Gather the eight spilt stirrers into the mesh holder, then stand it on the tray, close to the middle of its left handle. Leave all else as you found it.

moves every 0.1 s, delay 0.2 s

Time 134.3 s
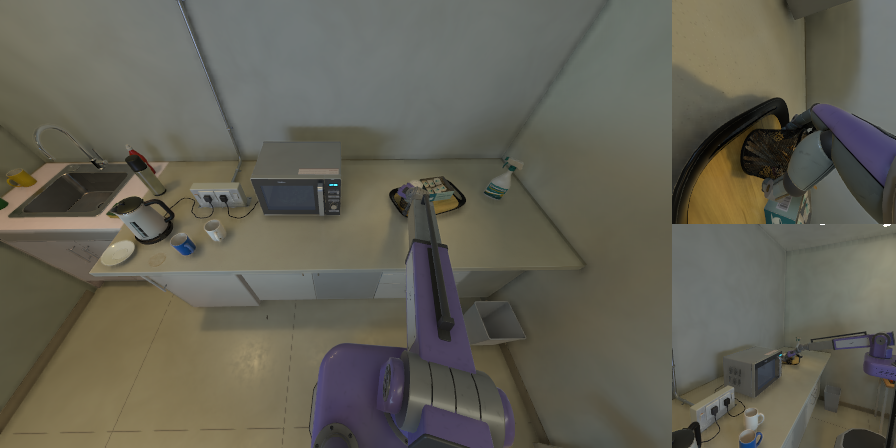C551 R593705456550579535442500582070t514503623i521589623m504588623r487586619l472583606e581656394

Rt500499500m500502500r500502500l500501500
Ri500501500r500502500l500501500
Rt500496499i500505499m500505500r500505500l500504499
Rt501493499i500509498m500508500r500508500l500511496
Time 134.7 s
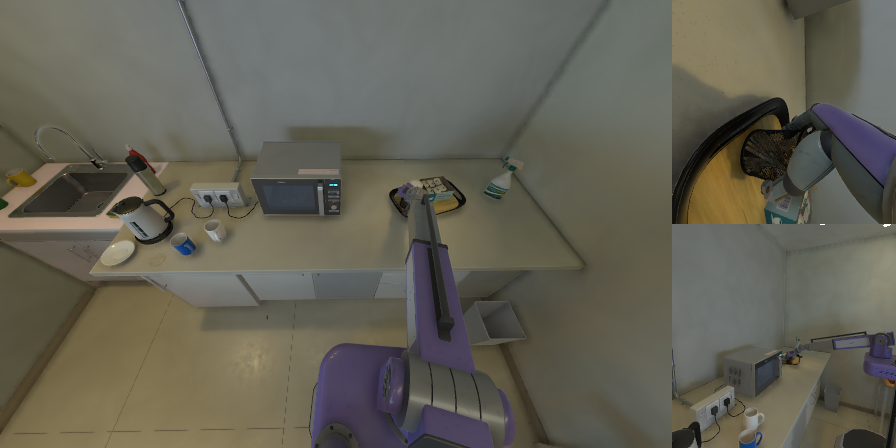C551 R593705456550579535442500582073t513502623i521590623m504589623r487587619l472583606e581656394

Rt501492499i500510497m500511500r500511500l501511496
Rt501492500i500509498m500511500r500509500l500513494
Ri500506498m500508500r500510500l500509495
Rt501497500
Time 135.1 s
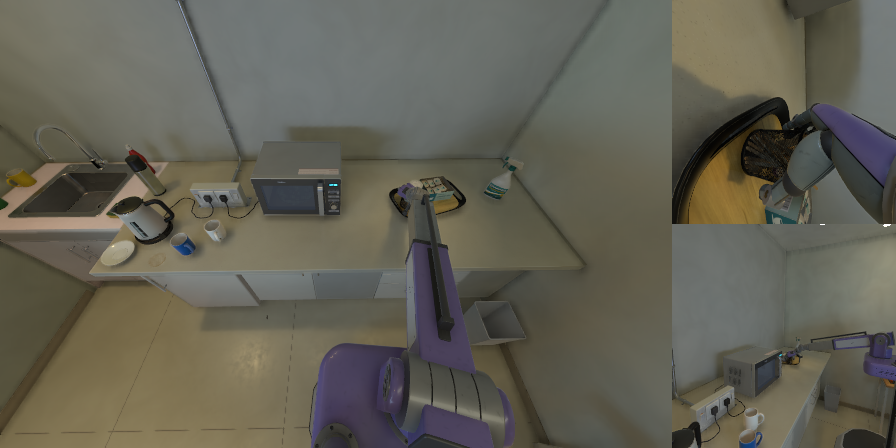C551 R593705456550579535442500582087t514495622i521598621m504597623r487595620l472593603e581657394

hold
hold
R499496498
R496491496
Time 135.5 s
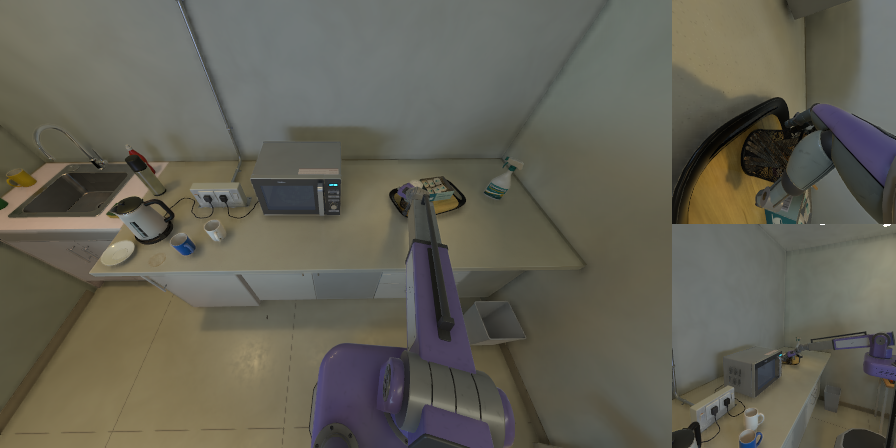C551 R593705456550579535442500582093t515490622i521604619m504605623r487605620l472602598e581657394

R492483493
R487474490
R484467488
R483462487501499500500
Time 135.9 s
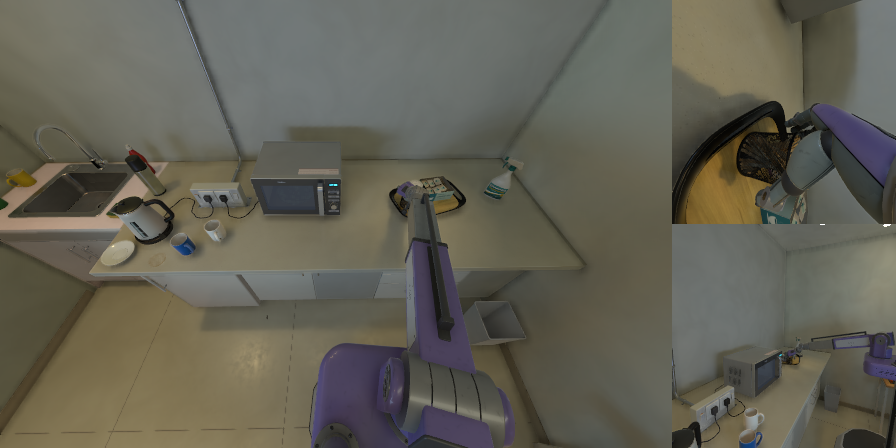C551 R590699454550579535442500582093t515490622i521604619m504605623r487605620l472602598e578652391

R485461487
R488461490
R493467494
R497475497
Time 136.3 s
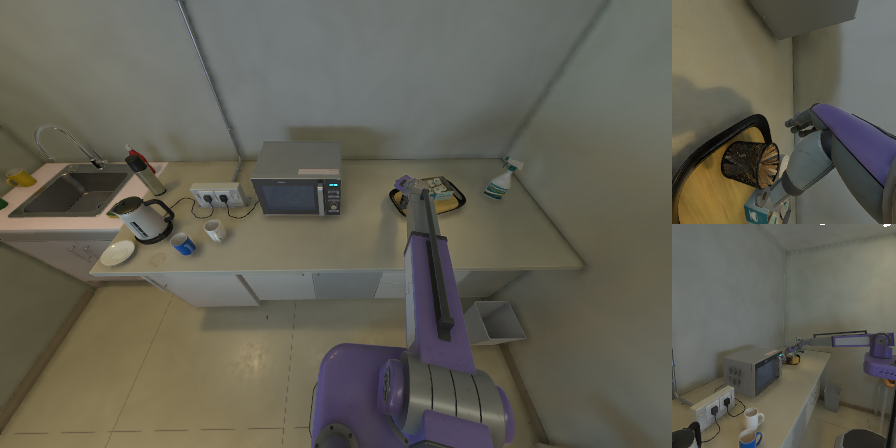C551 R584684450550579537442499581093t515490622i521604619m504605623r487605620l472602598e573639386

R499485499
R500493499
hold
hold
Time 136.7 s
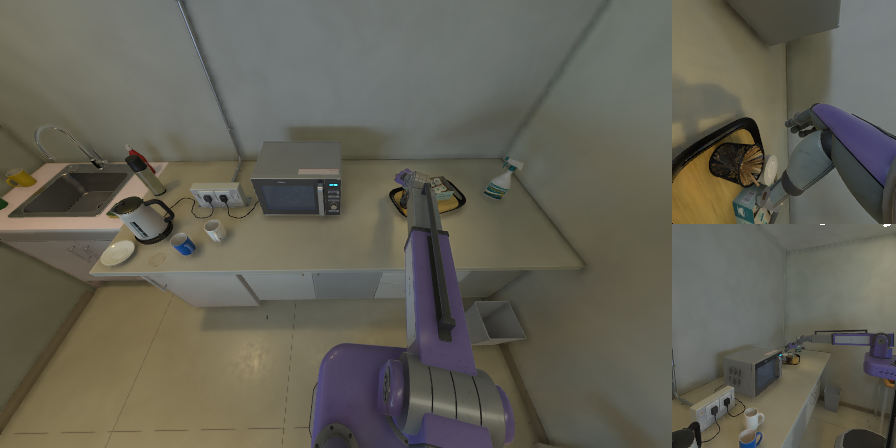C551 R583677449550579536442499581093t515490622i521604619m504605623r487605620l472602598e572633385

hold
hold
hold
hold
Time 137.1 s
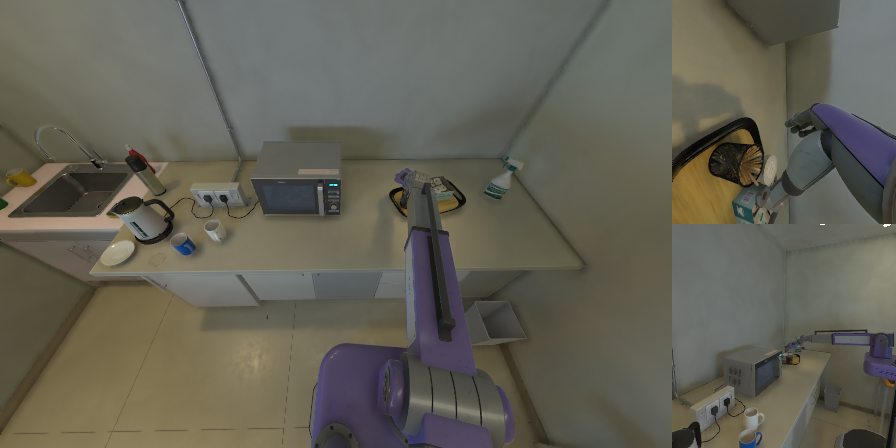C551 R583677449550579536442499581093t515490622i521604619m504605623r487605620l472602598e572633385

hold
hold
hold
hold
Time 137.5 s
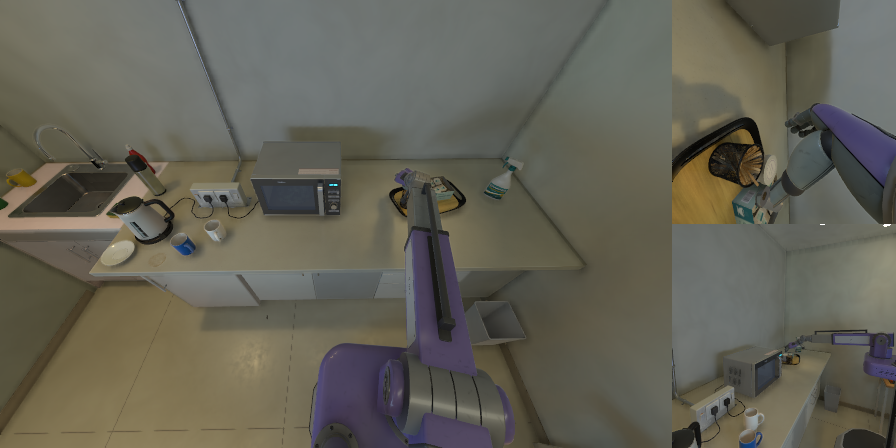C551 R583677449550579537442499581093t515490622i521604619m504605623r487605620l472602598e572633385

done
